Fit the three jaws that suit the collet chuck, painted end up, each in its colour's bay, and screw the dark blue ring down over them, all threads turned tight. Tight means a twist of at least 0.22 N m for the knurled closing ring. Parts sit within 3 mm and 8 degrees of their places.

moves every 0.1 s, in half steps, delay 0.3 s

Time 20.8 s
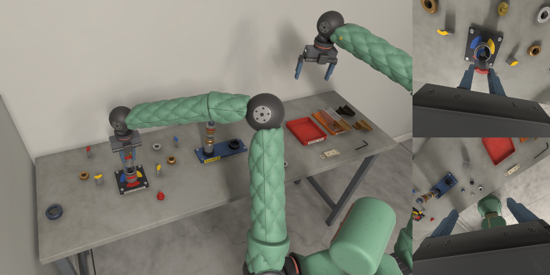C544 R614662504500600500600500501110e698636412 L436736454500600500591500541031e553643422

L503526495
L503524495
L501520496
L501518496
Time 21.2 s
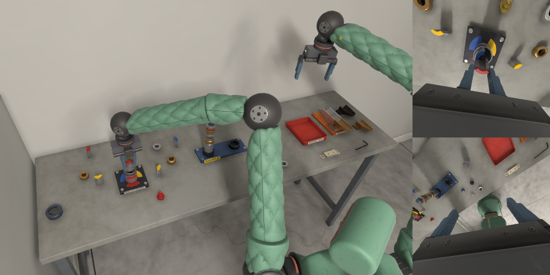C544 R614662504500600500600500501110e698636412 L436744454500600499592500540031e551644423

L502516498
L500514500
L500508500
L502502500
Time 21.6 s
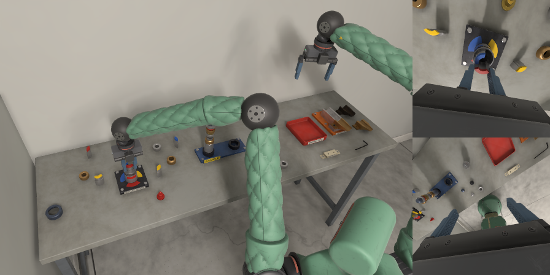C544 R614662504500600500600500501110e698636412 L437749454500600500592500540031e550645424

hold
hold
L502496498500500500510
L502496498500500500509
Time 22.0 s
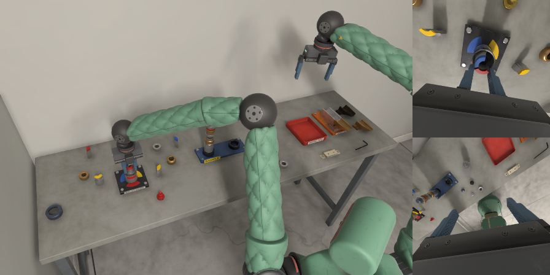C544 R614662504500600500600500501110e698636412 L436752454500600499592500540031e549646426

hold
hold
L502494498
L502478498
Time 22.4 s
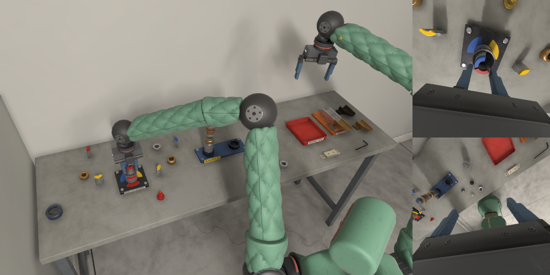C544 R614662504500600500600500501110e698636412 L436752454500600499592500540038e549646426

L498460498500500500508
L477446495
L452444491e461502494
L419466486
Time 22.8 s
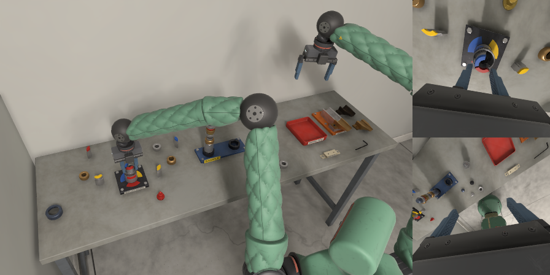C544 R614662504500600500600500501110e698636412 L436749454500600499592500540040e549646425

L394498482502498500500
L396530484
L417546488
L442542491
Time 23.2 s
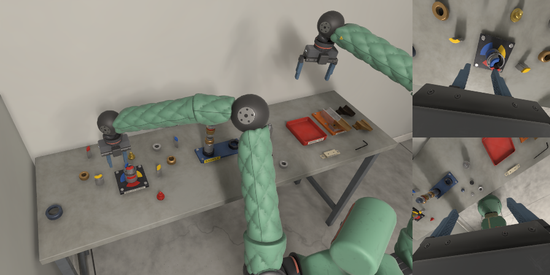C544 R614661504500600500600500501110e698636412 L422741452500600499591500540048e541645423

L465530493
L481516495
L489506496500498502500
L498500498
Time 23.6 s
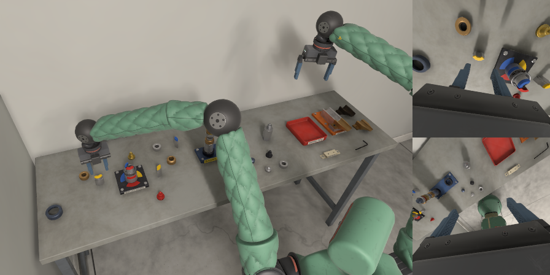C544 R614662504500600500600500501110e698636412 L406750450501600500591499541048e523652424

hold
hold
hold
hold
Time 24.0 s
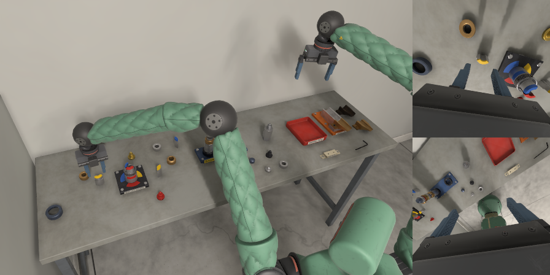C544 R614662504500600500600500501110e698636412 L403753450500600500591500542048e520654425

hold
L502504500
L502516500e485514508
L502526500
L502528500
L502528500
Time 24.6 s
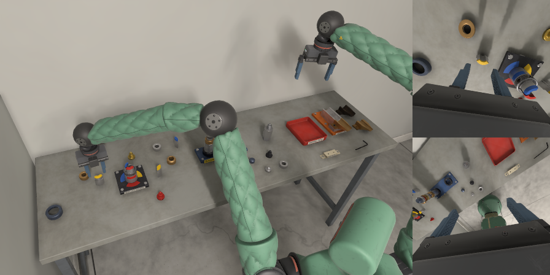C544 R614661504500600500600500501110e698636412 L403754450500600500591500542048e519654425

L502524498
L502514498
L502506498500498500460
L504500497500498500460
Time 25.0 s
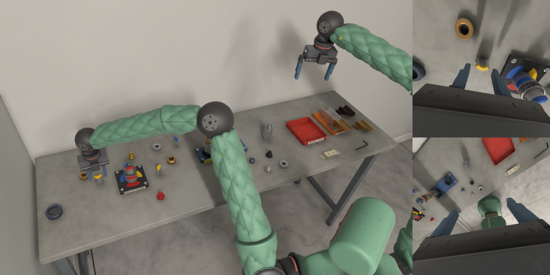C544 R614662504500600500600500501110e698636412 L403761450500600500591500542048e518655426

L504498497500500500460
hold
L502496498500500500469
hold
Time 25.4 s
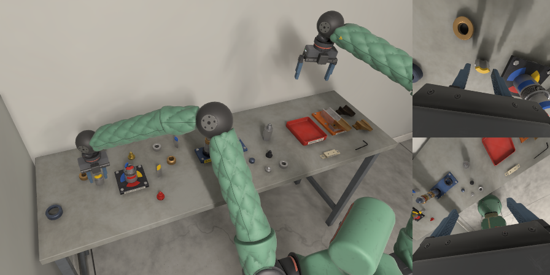C544 R614662504500600500600500501110e698636412 L403763450500600500590500543038e517656427

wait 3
L502478498
L504458499500494502500
L515432504500470502500
L525418506500444500500
L534416509500426500500e551516545
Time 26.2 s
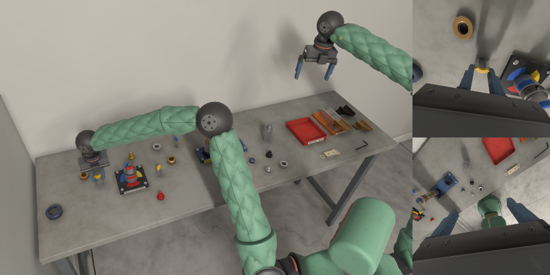C544 R614662504500600500600500501110e698636412 L403762450500600499591500543031e517656427

L540424512500416500500e556522550
L547432513500412500500e559532556
L551440514500410500500e561538557
L555450516500412500500e559540556
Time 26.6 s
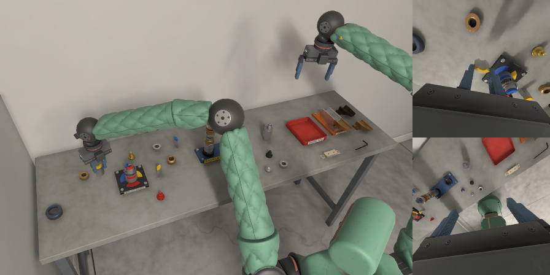C544 R615662504500600500600500501110e698636412 L408746452500600500568500573031e528656432

L559460517500412498500e559542556
L561472517500412498500e559548556
L561486517500414500500e559554554
L557502514500422500500e552554549
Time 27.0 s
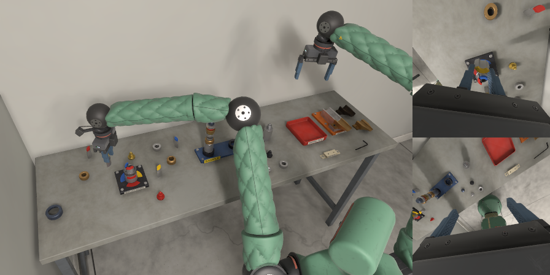C544 R614662504500600500600500501110e698636412 L418734456499600500507500600031e543661442

L549510513500434498500e543552544
L538514508500450498500e530546536
L527514504498462500500e523538529
L516506502500478500500e511526519
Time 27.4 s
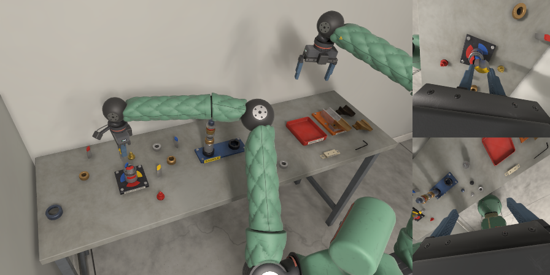C544 R614662504500600500600500501110e698636412 L431731460499600500445499583031e557670452

L508500501500490500500e502516512
L504496497e497512509
hold
hold
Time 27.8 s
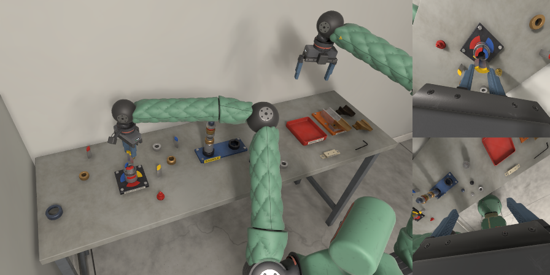C544 R614662504500600500600500501110e698636412 L437734462500600500423500564031e563676457

hold
L502502498
L502510498500498500500
L502520498
L502526498
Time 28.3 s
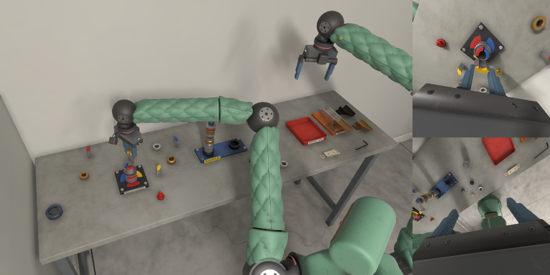C544 R614662504500600500600500501110e698636412 L438735462500600500422500563031e563677457

L502530498
L502530498
L504528497
L504524499
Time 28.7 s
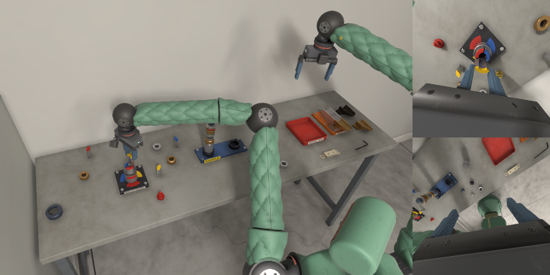C544 R614662504500600500600500501110e698636412 L438739462500600500422500562031e563679459

L504520499e497514509
L502518498
L501514496
L502512498
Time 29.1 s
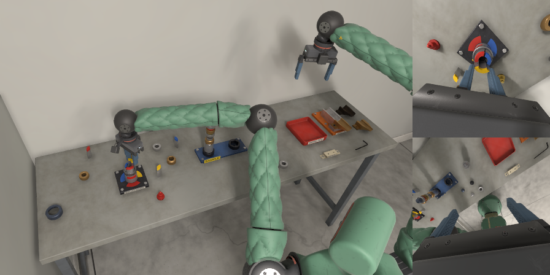C544 R614662504500600500600500501110e698636412 L438747462500600500422500562031e563682461

L502508498
L502504498
hold
hold
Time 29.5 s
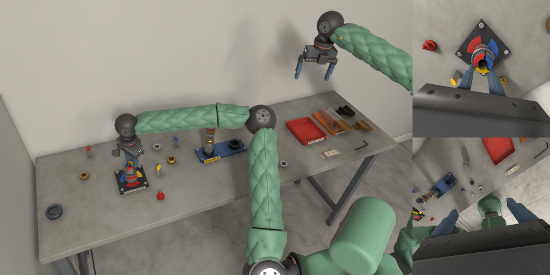C544 R614661504500600500600500501110e698636412 L438751462500600500422500562031e563683461

hold
L502500498502500500510
L502500498502500500509
L502500498500500500500
hold
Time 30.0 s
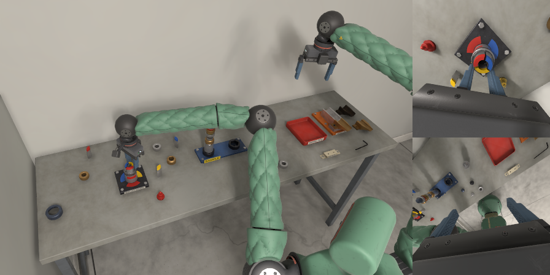C544 R614662504500600500600500501110e698636412 L438752462500600500422500562031e563683462

L502490498
L502478498
L499464496500500500534
L486450486500498500500
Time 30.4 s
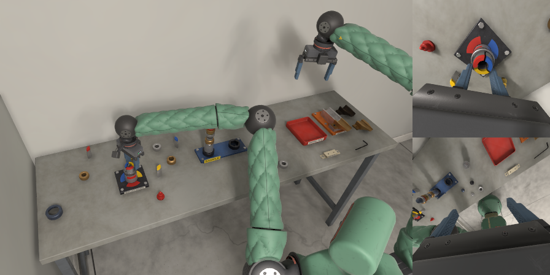C544 R614662504500600500600500501110e698636412 L438752462500600500422500562040e563683462

L465442471500494500500
L438450453500490500500e435484488
L414462438500486500500e410488483
L402474430500484500500e398498483
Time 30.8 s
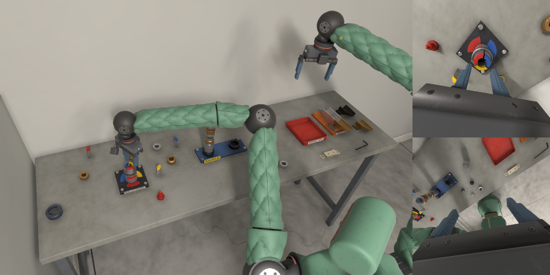C544 R614662504500600500600500501110e698636412 L436746461500600500421500562054e561681460

L400484426500484502500e394506484
L402490428500484502500e396508482
L402500430500484502500
L402514428500484502500
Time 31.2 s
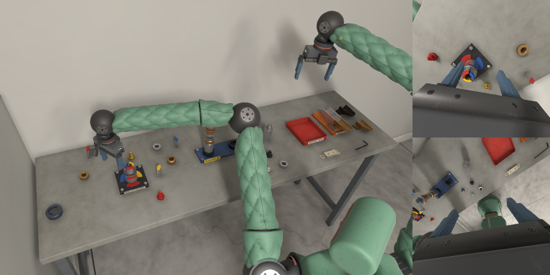C544 R614662504500600500600500501110e698636412 L421738451500600500416500555074e543677456

L404530430500484500500
L409544435500486500500
L411552437500486502500e401538473
L422552443502486502500
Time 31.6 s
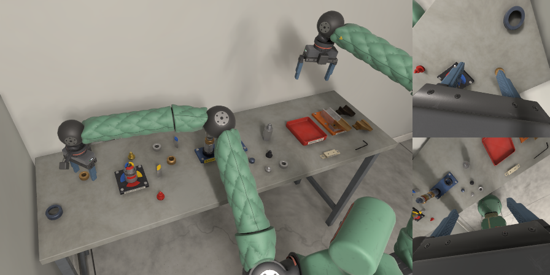C544 R614662504500600500600500501110e698636412 L396739433500600500410500543074e520678450

L438548451502488502500
L452538463500492502500
L465526473500494502500
L481514485
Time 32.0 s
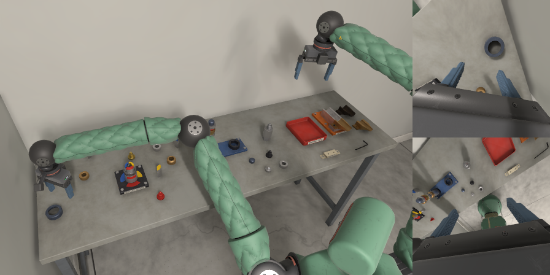C544 R614662504500600500600500501110e698636412 L378749421501600500406501534074e499685443

L493504491
L499498496
hold
hold
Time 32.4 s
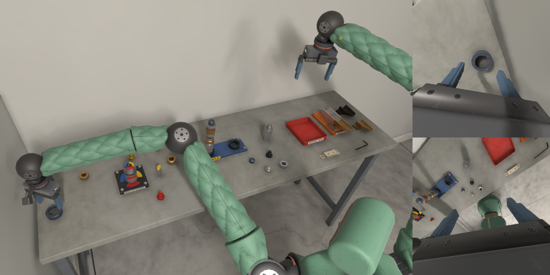C544 R614662504500600500600500501110e698636412 L368757414500600500404500528074e490689440

hold
L502510498
L502524500498500500500
L502536502
L502542502
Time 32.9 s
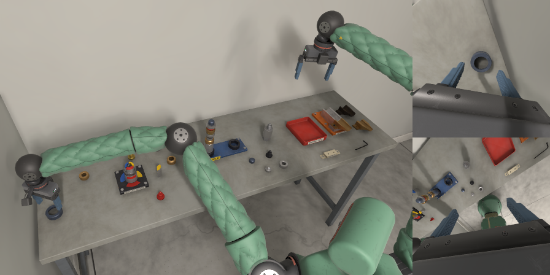C544 R614662504500600500600500501110e698636412 L367757414500600500404500528074e490690440

L502542498
L502534498
L502520498
L502508500500500500460
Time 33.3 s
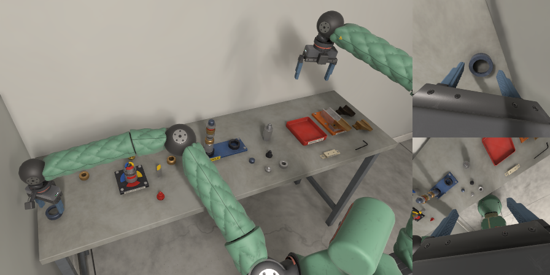C544 R614662504500600500600500501110e698636412 L367766414500600499404500528074e489693442

L502502500500500500460
L502500498500500500460
L502498498500500500460
L502498498500500500490
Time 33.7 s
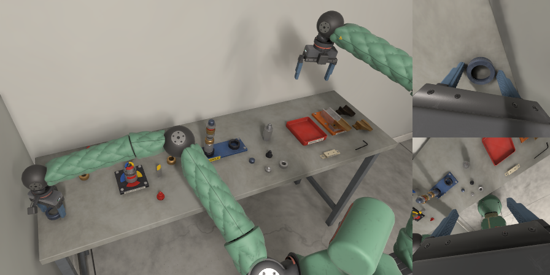C544 R614662504500600500600500501110e698636412 L367772414500600499404500528074e488696443

L502498498500500500490
L504498497500500500490
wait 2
L502498498
hold
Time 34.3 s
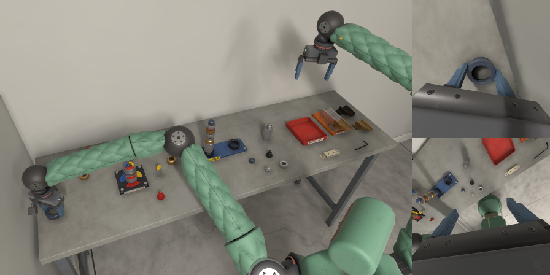C544 R614662504500600500600500501110e698636412 L367772414500600500404500528060e488696443

hold
L502478498e495498497
L504454499500496500500
L517422507500486500500
L533396517500472500500
L553394530500456500500
L569406542500446500500
L585424554500440500500e578502549
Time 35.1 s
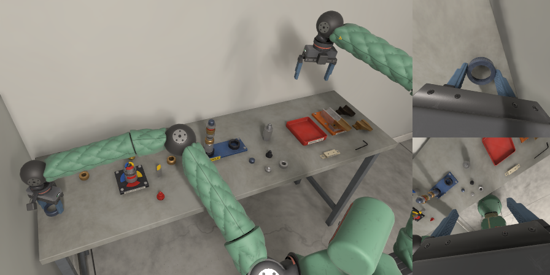C544 R614662504500600500600500501110e698636412 L368763415500600500403500523060e491692442

L594440558500436498500e585512554
L598456560500434498500e587524555
L603468565500430498500e594534558
L605476565500430498500e594542556
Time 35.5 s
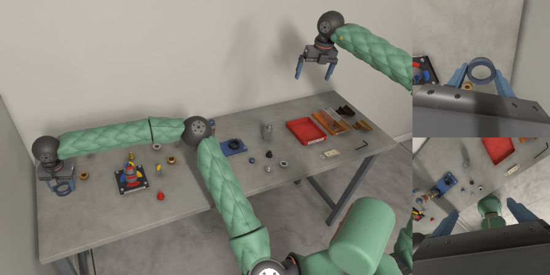C544 R614662504500600500600500501110e698636412 L383743425499600500401499484060e507689450

L607486564500430500500e595548554
L605498565500430500500e597556552
L601508561500432498500e590562547
L585520554500440498500e577560539
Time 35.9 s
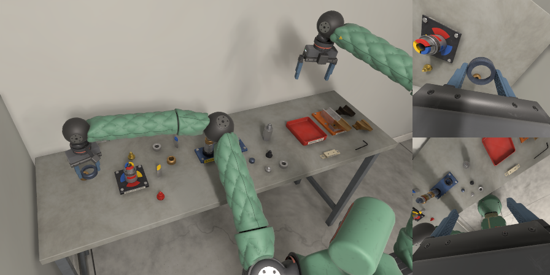C544 R614662504500600500600500501110e698636412 L405736439500600500422500437060e528693462

L571528544500448500500e565558530
L553526530500460500500
L535520519500474498500
L520510509502486498500
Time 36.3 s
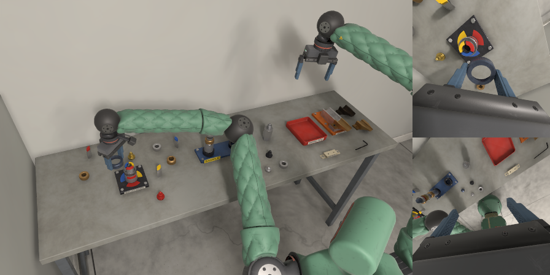C544 R614662504500600500600500501110e698636412 L426738453500600499462499407060e548704471

L510506502500492500500
hold
L504496499
hold
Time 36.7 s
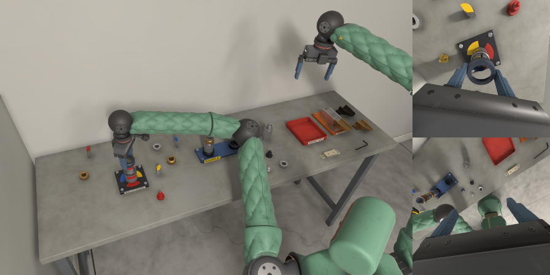C544 R614662504500600500600500501110e698636412 L434743458501600500483500401060e556711475

hold
hold
hold
hold
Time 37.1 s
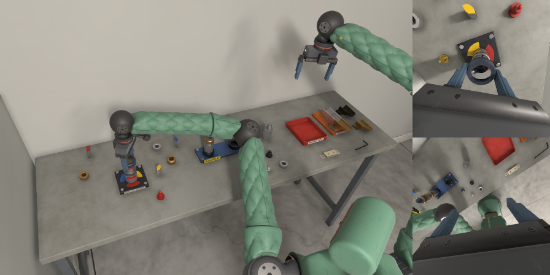C544 R614662504500600500600500501110e698636412 L435744458500600499485499401060e557712475

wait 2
L502500498502500500500
L502508498
L502516498
L502520498
L504522497
L504520497
